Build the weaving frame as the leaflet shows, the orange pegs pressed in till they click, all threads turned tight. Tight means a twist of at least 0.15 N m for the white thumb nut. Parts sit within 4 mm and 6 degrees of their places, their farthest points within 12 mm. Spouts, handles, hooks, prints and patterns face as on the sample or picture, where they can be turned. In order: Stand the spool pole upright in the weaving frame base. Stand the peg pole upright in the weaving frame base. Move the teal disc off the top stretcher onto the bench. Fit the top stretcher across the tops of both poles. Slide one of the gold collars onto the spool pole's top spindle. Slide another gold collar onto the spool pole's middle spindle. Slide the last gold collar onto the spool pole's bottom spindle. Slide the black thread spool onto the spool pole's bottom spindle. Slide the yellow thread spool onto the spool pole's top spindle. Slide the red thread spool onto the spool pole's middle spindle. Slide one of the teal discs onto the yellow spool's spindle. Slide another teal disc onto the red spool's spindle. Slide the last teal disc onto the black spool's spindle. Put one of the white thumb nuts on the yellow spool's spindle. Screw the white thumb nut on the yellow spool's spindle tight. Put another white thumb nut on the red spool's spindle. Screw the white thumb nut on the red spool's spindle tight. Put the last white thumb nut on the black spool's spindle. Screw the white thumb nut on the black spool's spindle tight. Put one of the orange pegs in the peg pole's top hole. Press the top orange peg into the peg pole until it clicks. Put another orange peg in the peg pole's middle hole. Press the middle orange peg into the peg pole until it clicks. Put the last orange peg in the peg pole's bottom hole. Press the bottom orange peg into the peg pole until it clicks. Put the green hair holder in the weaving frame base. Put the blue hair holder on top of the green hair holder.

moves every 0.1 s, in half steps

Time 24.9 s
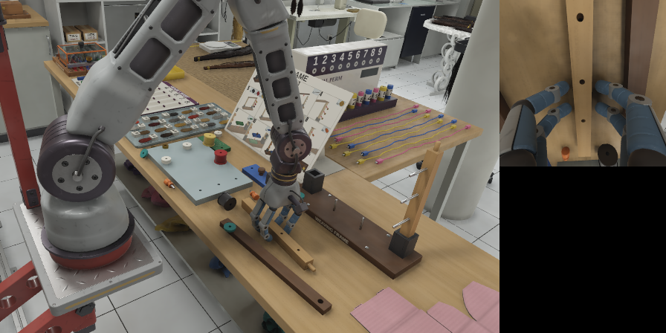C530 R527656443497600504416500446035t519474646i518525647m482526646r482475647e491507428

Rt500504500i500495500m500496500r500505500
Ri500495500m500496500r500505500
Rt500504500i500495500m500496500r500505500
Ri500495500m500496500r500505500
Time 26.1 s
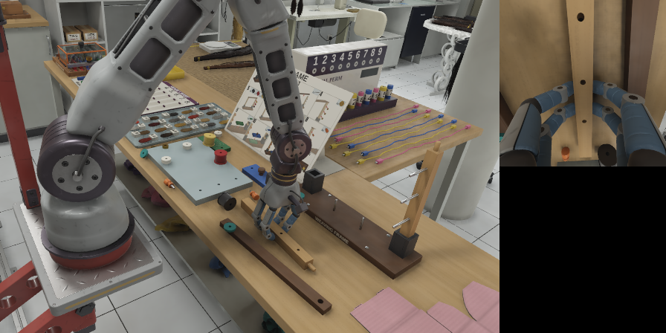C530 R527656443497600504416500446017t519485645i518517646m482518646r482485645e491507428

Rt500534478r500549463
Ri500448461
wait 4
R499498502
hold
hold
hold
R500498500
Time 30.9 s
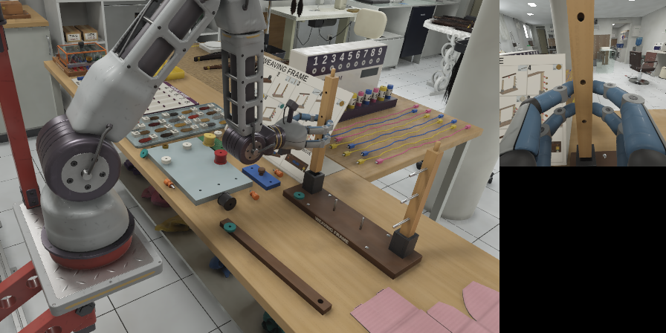C530 R555607489581505559559500419016t519485645i518517646m482518646r482485645e489510442

R500516500t500534477m500450460r500548465
R500514500
R502514501
R500514500
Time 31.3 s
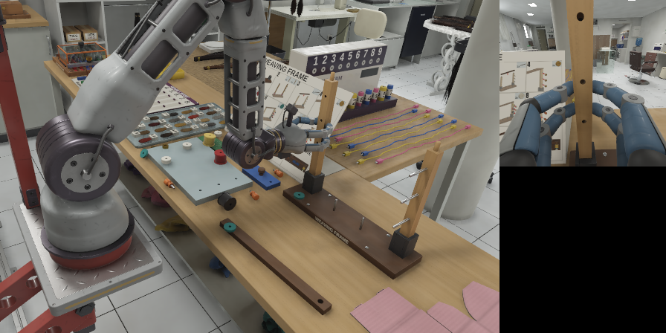C530 R555609489581504559559500419017t519484645i518517646m482517645r482485645e491513444

R500516500
R500518500
hold
hold
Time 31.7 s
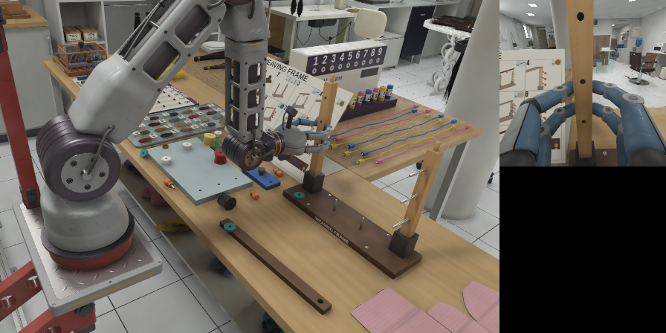C530 R555610489581504559559500419017t519484645i518517646m482517645r482485645e492514444

hold
R499518502
R499526502
R500536500
R500544500
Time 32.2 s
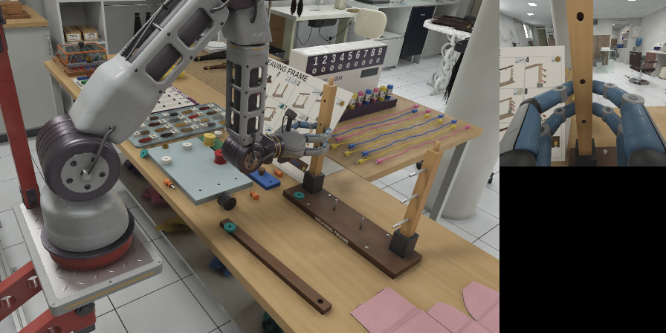C530 R555613489581504559559500419017t519484645i518517646m482517645r482485645e494516446

R500550500
R500550500
R500540500
R499532502
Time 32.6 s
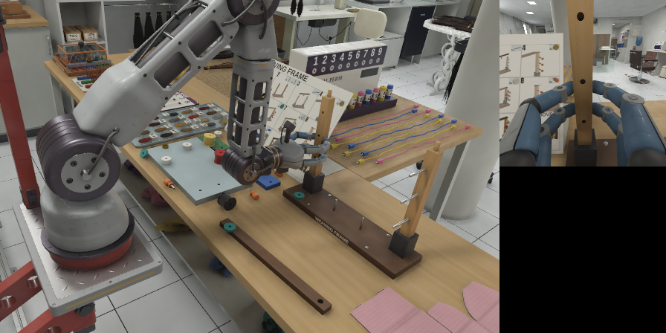C530 R555620489581504559559500419017t519484645i518517646m482517645r482485645e500523449

hold
hold
hold
R500514500r500548466
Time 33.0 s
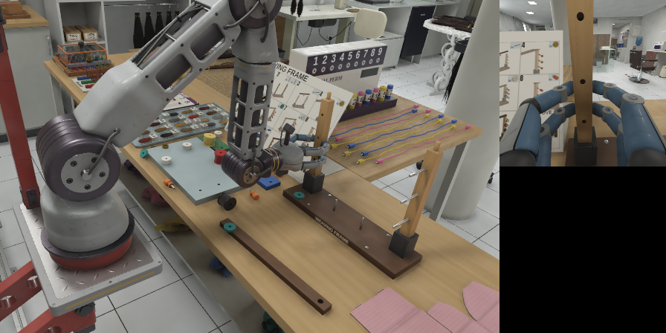C530 R555621489581504559559500419017t519484645i518517646m482517645r482485645e501524449

R500516500
R499518502
R499518502i500449461m500451463r500549462
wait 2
Rt500519491i500470485m500471486r500529485
Rt500499500i500499500m500499500r500501500
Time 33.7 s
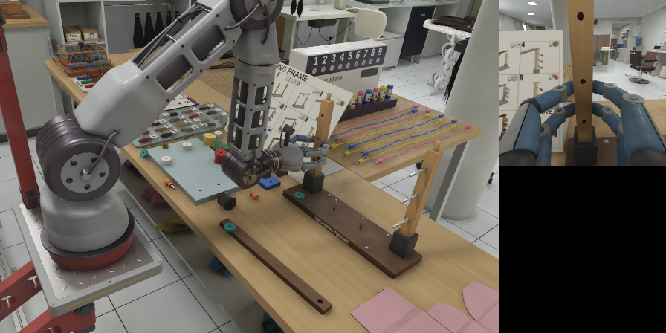C530 R555622489581504559559500419017t519484645i518517646m482518645r482485645e501525450

Ri500500501m500500501r500500501
Ri500499500m500499500
Rt500500499i500499499m500499499r500500499
Rt500499500i500499499m500499499r500500499
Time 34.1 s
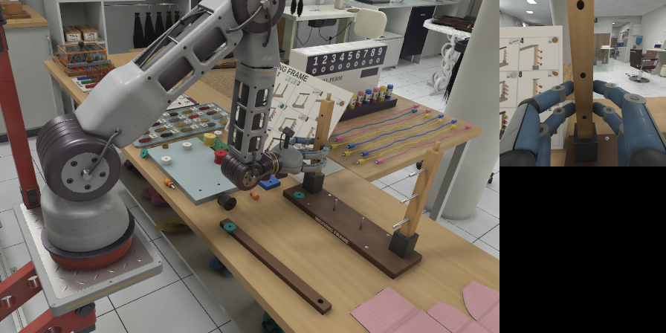C530 R555624489581504559559500419022t519482645i518520647m482521646r482483646e502526450

Rt500495500i500504499m500503499r500496499
R500500500t499489501i500509499m500508499r500488500
Ri500510500m500510500
Ri500506500m500506501r500492501
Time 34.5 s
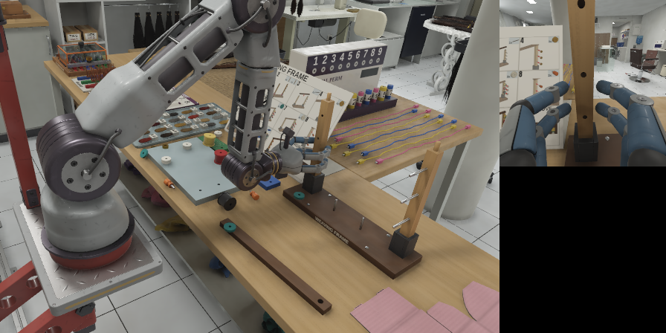C530 R555624489581505559559500419040t518472646i518528646m482528646r482473646e502526450

Rt500498501
hold
R500498500
R500496500
R500494500
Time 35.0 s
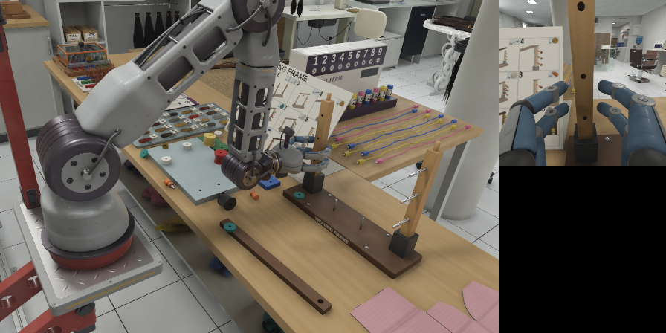C530 R555623489581505559559500419042t518471647i518529646m482529647r482471647e502526450

R500494500
R500494500
R502494501
R500494500
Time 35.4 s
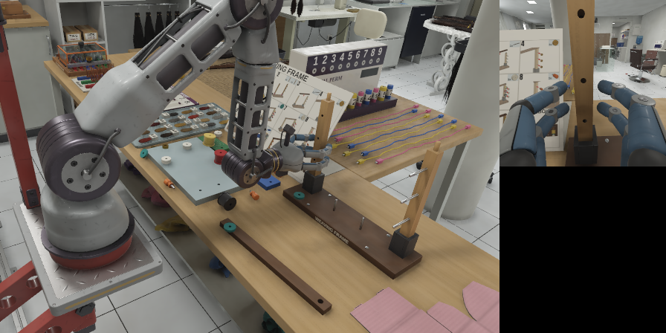C530 R555622489581505559559501419042t518471647i518529646m482529647r482471647e501525450

R499496497
R492498493
R482500486
R468502478
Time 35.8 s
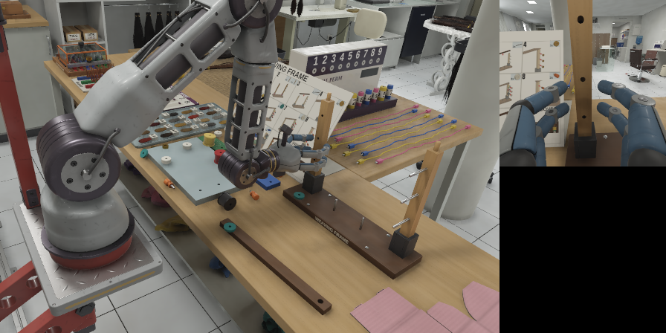C530 R552621487581505559559500419042t518471647i518529646m482529647r482471647e501524449

R458502470
R462502471
R475500481
R489500491
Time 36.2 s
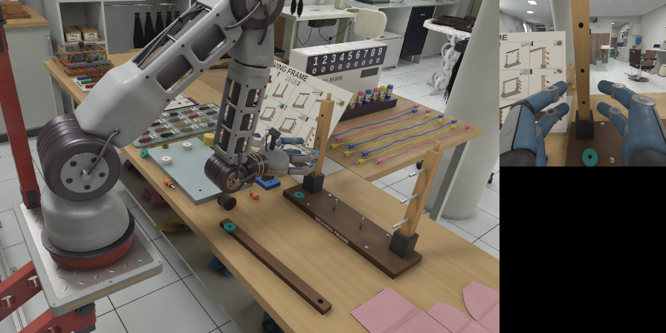C530 R545622482581505559559501419042t518471647i518529646m482529647r482471647e501524448

R495500496
hold
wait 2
Rt500498501i500502501m500502501r500498501
Rt500487503i500513503m500513503r500487503
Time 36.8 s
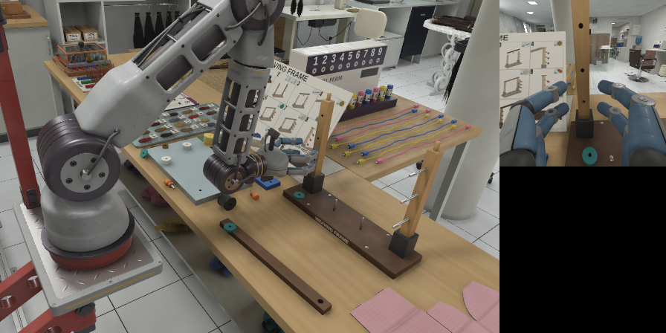C530 R545622481581505559559501419045t518470647i518530647m482531647r482470647e502524448

Rt500475503i500529503m500528503r500471503
Rt500464500i500538500m500538500r500462500
Rt500468497i500532497m500532497r500468497
hold
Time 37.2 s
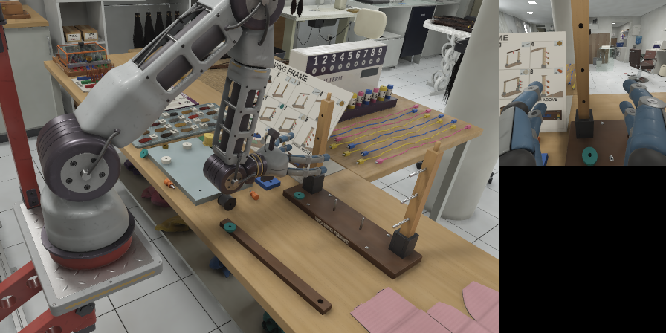C530 R545622481581505559559501419123t518430648i518570648m482570648r482430648e502524448

Rt500491498
Rt500497499
Rt500500499
R500500500498500499500t500507500i500496500m500497500r500503500
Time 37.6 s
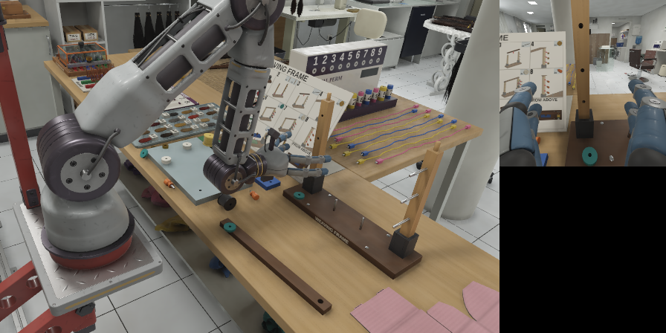C530 R545622481581505559559500419126t518426647i518573647m482573647r482426647e502524448

R503502499492500499500t500511500i500493500m500494500r500507500
R506506496481502494500t500512500i500490500m500491500r500509500
R508510490465502490500t500509499i500490499m500490499r500510499
R511516485451502488500t500506500i500490500m500490499r500510499
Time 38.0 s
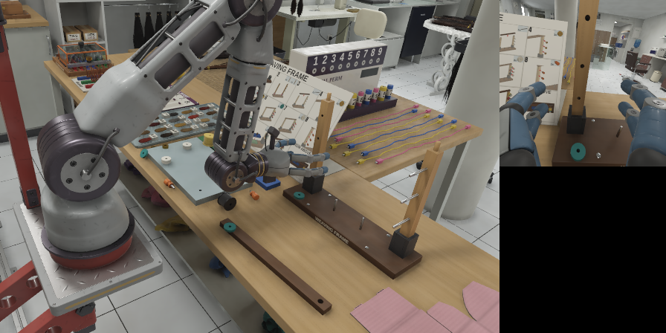C530 R547624480582511556558482420105t518440646i518561647m482562647r482438647e500523447

R512518481441502486500t500505500i500490500m500490499r500510499
R510520480436498487500t500505500i500489500m500490500r500510500
R507520477435496489500t500505500i500489500m500490500r500511500
R506520474437494491500t500506500i500488497m500489499r500511499
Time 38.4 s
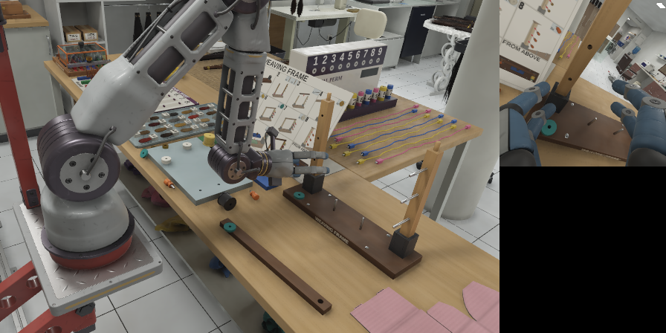C530 R549628475583528549555442440086t518447647i518548646m482550647r482451646e496517444

R504522476437492491500t500507500i500489493m500488494r500511494
R499520476438488494500t500508500i500489489m500488490r500511490
R495520474437486496500t500508497i500490487m500489487r500511486
R492520471438482498500t500508494i500490491m500490490r500510490
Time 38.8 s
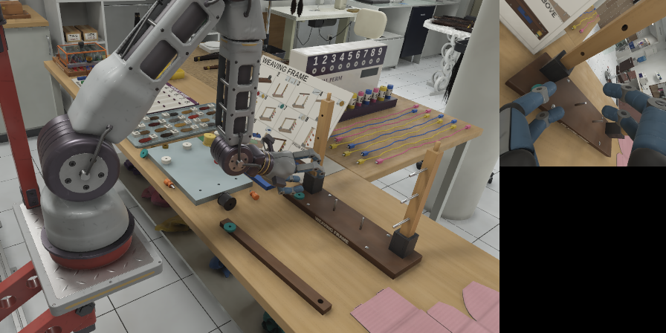C530 R548634469580544539555420478060t518457645i518533634m482534635r482467634e492512441

R490522472437480500500t500508490i500496495m500495494r500504494
R485520472439478501500t500509488i500497498m500497497r500503498
R483520473440474504500t500510490i500497499m500497499r500503499
R481518473443470507500t500509495i500499499m500499499r500501499
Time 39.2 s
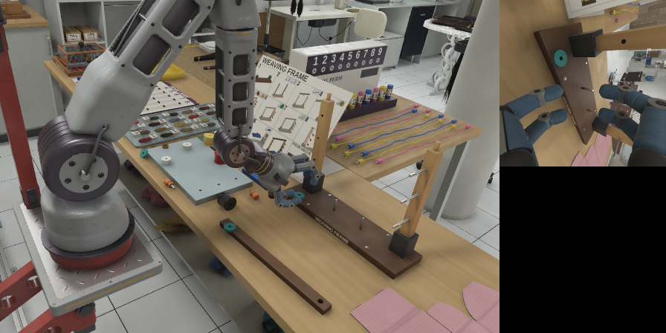C530 R545639463573561530556421525043t518469632i518528630m482529631r482471631e487507438

R476518473445468508500t500505503i500489496m500489496r500511496
R473516476446466510500t500494504i500499500m500499500r500501500
R469516476448462511500t500497498r500500501
R466514477452458513500t500501496i500504502m500504502
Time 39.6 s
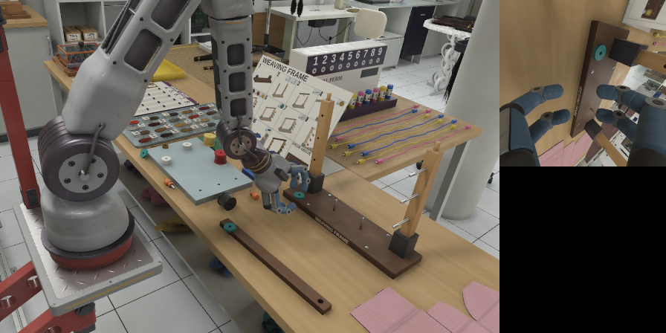C530 R538643457562576521547443567042t518468633i518526630m482526630r482474630e482503434

R463514480455456516500t500505496
R459512483458454517500
R456510486462450519500
R455508488466448519500t500501500
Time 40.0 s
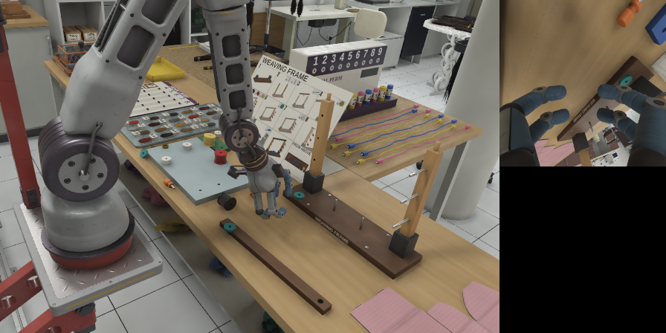C530 R529645453545588515524472593039t518472630i518527630m482527631r482473630e477500432

R451506493472446521500
R453506494476448521500
R460502492480456518500
R464502492483462515500
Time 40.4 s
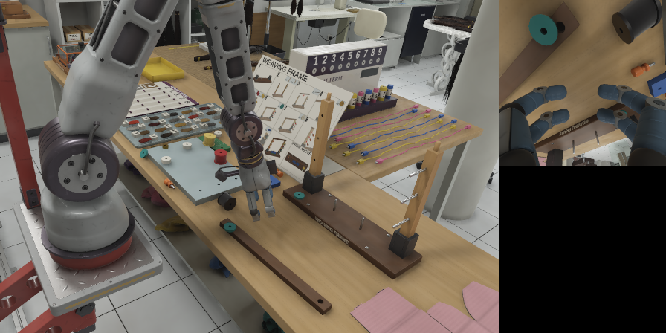C530 R519647452527595513491489599038t518473630i518527630m482527631r482473630e474498429

R471502492487470512500
R481500492490478509500
R488500497495486507500
R490500498498488506500
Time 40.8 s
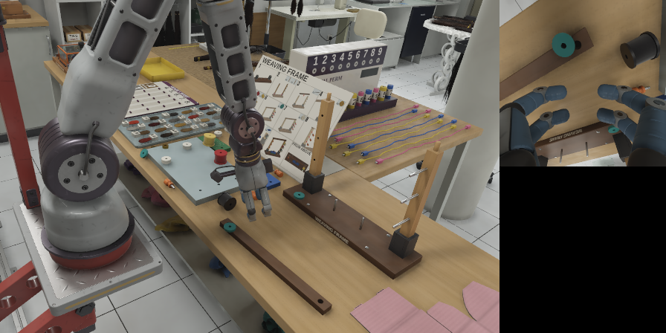C530 R515647450520598510477495597038t518473630i518527630m482527631r482473630e473497429

R491500496498488506500
R492498494498488506500
R489500495496488505500
R490500494496490505500
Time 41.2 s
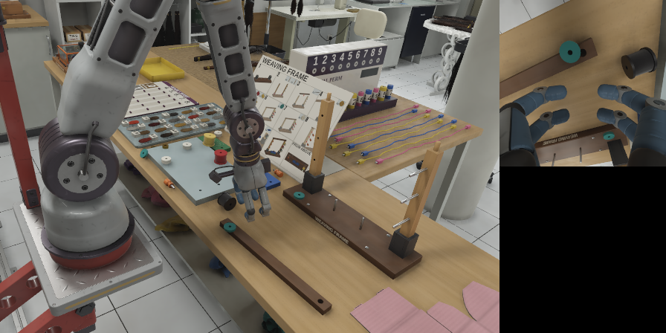C530 R512647449515598509468496595038t518473630i518527630m482527631r482473630e472497428

R490500494496490505500
R492500494494488504500
R486500492493482506500
R475498483490470513500
